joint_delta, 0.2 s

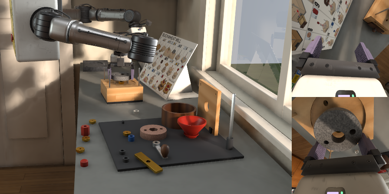R joints 78 35 -92 128 77 -89 22, 371 -101 114, 0 0 -100, 94 -34 0, 93. L joints 84 47 -85 100 98 -65 -24, 562 164 200, 12 -46 -88, -96 -26 0, 94. Torso joints 353. Base. Camera -142 -1784 563, 34 89 -30, 94 -35 2

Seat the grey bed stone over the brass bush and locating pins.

R495498497497492504500491 B500500500
